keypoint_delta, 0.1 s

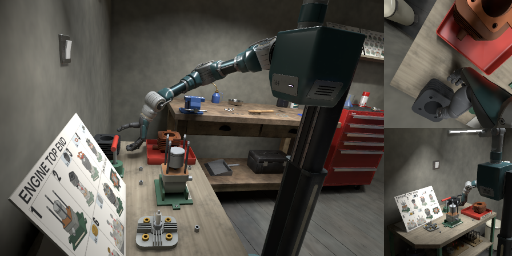R -262 381 925, -87 46 -18, 45 89 9, 75, tips 15 2 124, 21 92 125, 4 92 125, -12 92 122, -28 92 108. Base. Camera 1265, 4 30 95, 99 -12 0

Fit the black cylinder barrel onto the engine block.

R488517496498496499502504500t500501500m500500500r500499500l500501500 B500500500
